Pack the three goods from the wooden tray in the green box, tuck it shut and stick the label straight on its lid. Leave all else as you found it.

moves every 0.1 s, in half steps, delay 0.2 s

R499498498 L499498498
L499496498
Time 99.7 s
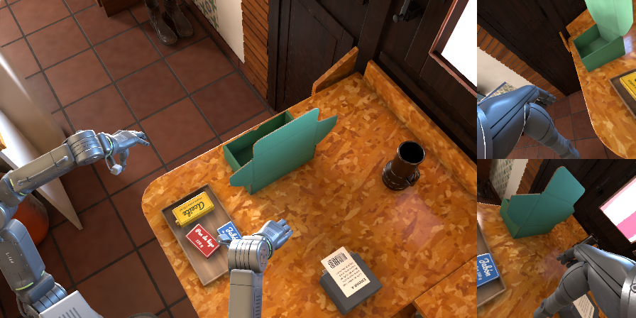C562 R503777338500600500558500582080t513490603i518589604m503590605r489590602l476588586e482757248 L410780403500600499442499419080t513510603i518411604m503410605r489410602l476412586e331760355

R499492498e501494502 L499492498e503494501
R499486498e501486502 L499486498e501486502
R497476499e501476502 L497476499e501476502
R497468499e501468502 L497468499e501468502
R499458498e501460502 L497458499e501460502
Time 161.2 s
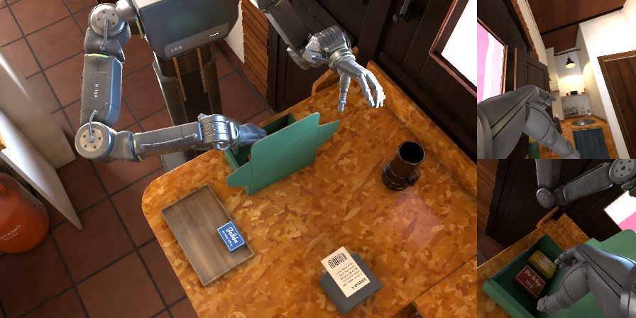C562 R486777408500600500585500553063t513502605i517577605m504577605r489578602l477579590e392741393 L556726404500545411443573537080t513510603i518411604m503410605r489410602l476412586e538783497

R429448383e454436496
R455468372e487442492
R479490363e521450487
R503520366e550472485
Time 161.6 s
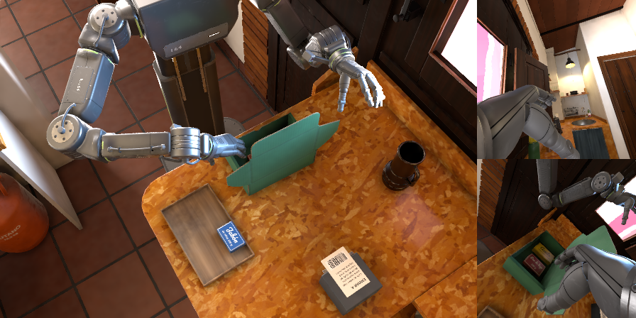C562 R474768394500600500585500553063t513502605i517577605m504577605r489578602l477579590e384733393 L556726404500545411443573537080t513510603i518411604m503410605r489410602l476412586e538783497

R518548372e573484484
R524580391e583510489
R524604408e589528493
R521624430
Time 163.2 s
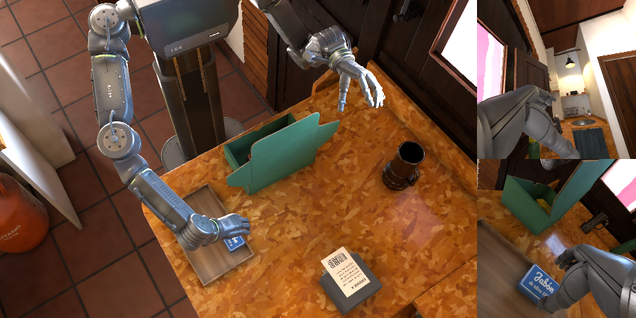C562 R477808356500600500585500553063t513501605i517577605m504577605r489578602l477579590e411744394 L556726404500545411443573537080t513510603i518411604m503410605r489410602l476412586e538783497

R494522502500502500500t500505500i500496500m500499500
R494536502t500501500i500498500
R496544501t500505500i500497500m500498500
R499540503t500499500i500501500m500499500l501498501
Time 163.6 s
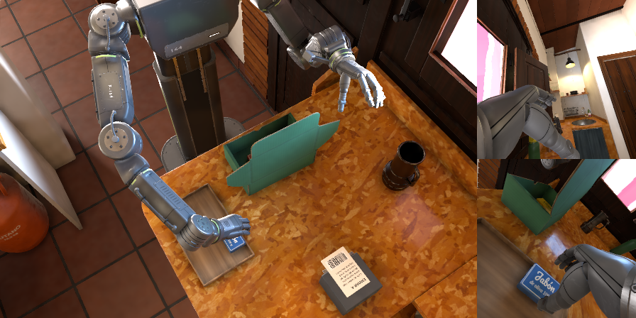C562 R477810356500600500585500553062t513502605i517576605m504577605r489577602l477577591e412745394 L556726404500545411443573537080t513510603i518411604m503410605r489410602l476412586e538783497

R499534503
R502522506l500499501
R503514508l500501500
R508508510
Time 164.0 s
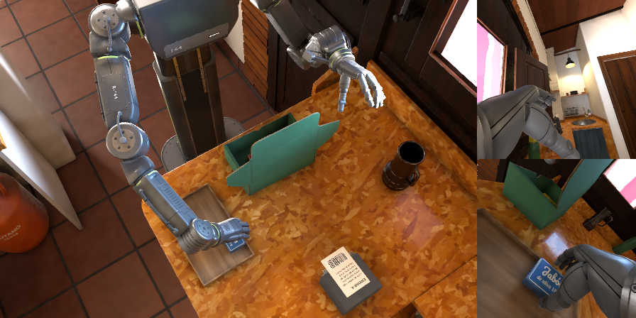C562 R477816356500600500585500552058t513504605i517575605m504576605r489576602l477577591e416748396 L556726404500545411443573537080t513510603i518411604m503410605r489410602l476412586e538783497

R513508513
R513506513
R512506511
Rt500502500
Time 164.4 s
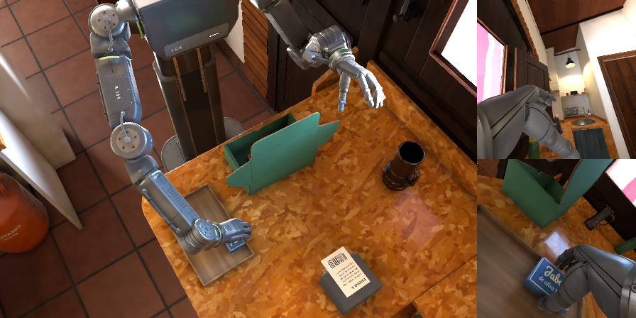C562 R478818357500600500585500552060t513503605i517575605m504576605r489576602l477577591e418749397 L556726404500545411443573537080t513510603i518411604m503410605r489410602l476412586e538783497

hold
Rt500503500
Rt500502500i500496500m500497500r500497500l500499501
Rt500501500i500494500m500495500r500495500l500496501
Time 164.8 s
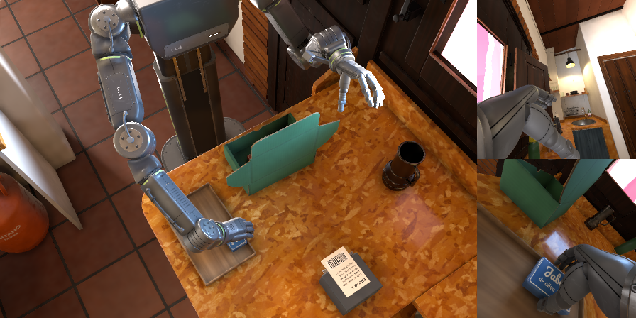C562 R480819358500600500585500552062t513501604i517575605m504576605r489576602l477577591e419749398 L556726404500545411443573537080t513510603i518411604m503410605r489410602l476412586e538783497

Rm500495500
Ri500494500m500495500r500495500l499496500
Ri500495500m500495500r500495500l499499499
Ri500495500m500495500r500495500l499500499
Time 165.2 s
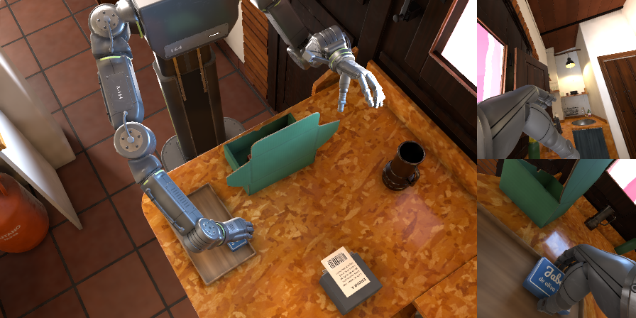C562 R480819358500600500585500552057t513501604i517570605m504571605r489572602l478572592e419750398 L556726404500545411443573537080t513510603i518411604m503410605r489410602l476412586e538783497

Ri501500500m500495500r500495500l499502498
Rt500506501i500499500m499500500r500494500l499499498
Rt500512501i500497500m500500499r500499500l499495498
Rt500517500i500494499m500499499r500499500
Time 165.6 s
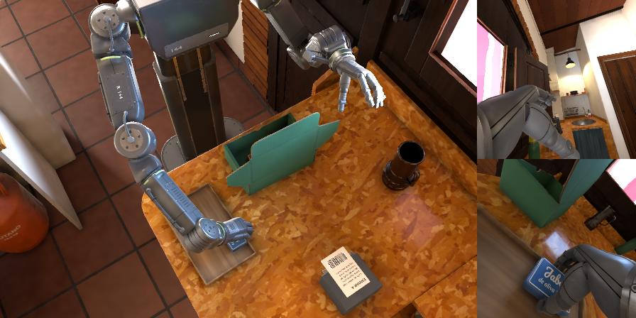C562 R480819358500600500585500553054t513500604i518567605m504567605r489567602l478569593e419750398 L557726404500545411443573537080t513510603i518411604m503410605r489410602l476412586e538783497

Rt500518500i500493499m500497499r500498499
Rt500516500
Rm500496500
Rr500498500
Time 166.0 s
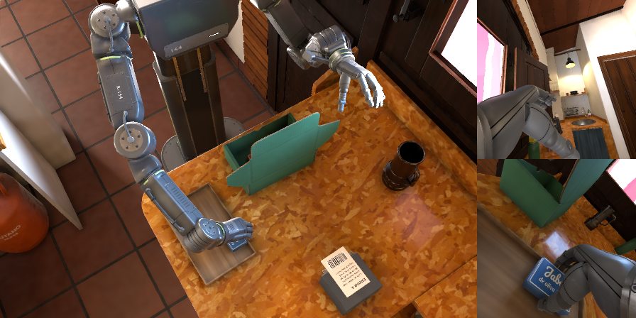C562 R480819358500600500585500553052t513502605i518567605m503568605r489567602l477564591e419749398 L556726404500545411443573537080t513510603i518411604m503410605r489410602l476412586e538783497

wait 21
Rt501515500
hold
hold
hold
hold
hold
hold
hold
hold
hold
hold
Rt500515500i499493500
hold
hold
Ri500493499
hold
hold
hold
hold
hold
hold
hold
hold
hold
hold
hold
hold
hold
hold
hold
Rm501497499
R499492504
R499480504
R499456504e472476484
R498424507e453460478
R499392511e444446472
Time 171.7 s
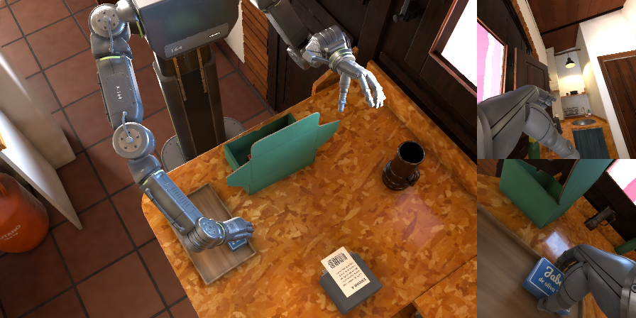C562 R480818358500600500585500553052t513502605i518567605m504568605r489568602l477564591e419749397 L557726404500545411443573537080t513510603i518411604m503410605r489410602l476412586e538783497

R501368516t501515499i500493499m499496499l500499500e444436472
R503354520i500492499m499496500r500498500
R506348525
R508348531t500513499l500499500
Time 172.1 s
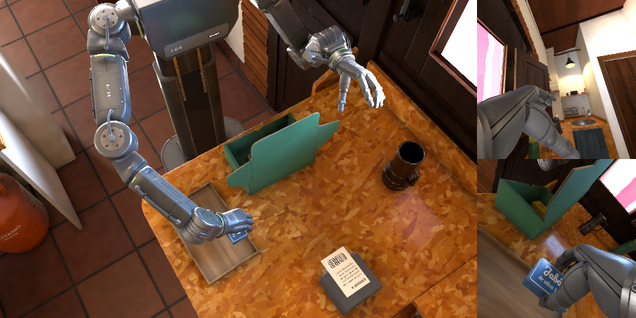C562 R481802359500600500585500552048t513506605i518566605m504567605r489567602l477564591e410742393 L556726404500545411443573537080t513510603i518411604m503410605r489410602l476412586e538783498

R512348536r501497500e475430487
R514348542e482426489
R516350547500502500500e489426491
R519354557e492418496 Le499498496
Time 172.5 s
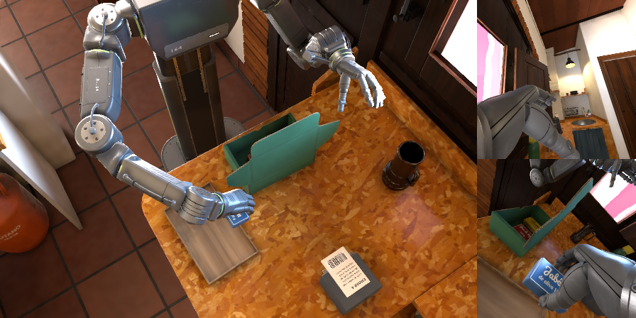C562 R482778363500600500585500552048t513506605i518566605m503566605r489566602l477563591e403731390 L556726404500545411443573537080t513510603i518411604m503410605r489410602l476412586e538783497

R523360562e499420498
R529366573e507422502
R536376583e512434504
R545392595502502499500e523440505
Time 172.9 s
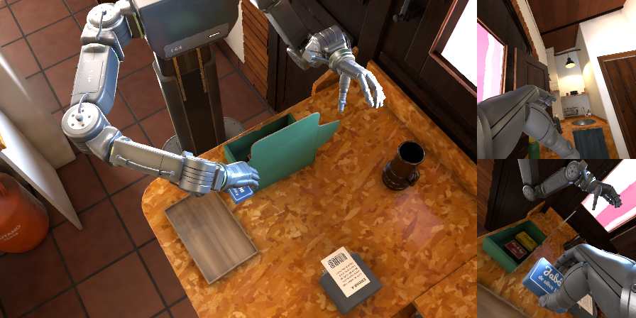C562 R486756371500600499586501552048t513505605i518566605m503566605r490566603l477563591e400719389 L556726404500545411443573537080t513510603i518411604m503410605r489410602l476412586e538783497

R552408605502504499500t499514499m501496499e532444506
R560432617
R567456625500504500500
R570486626
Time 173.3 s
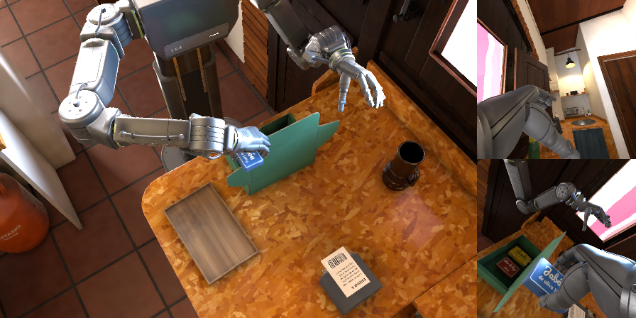C562 R493739386500600500586500551048t513505605i518566605m504566605r490566603l477563591e403708390 L556726404500545411443573537080t513510603i518411604m503410605r489410602l476412586e538783497

R572512626
R569542618501502497500
R564570607
R552596592
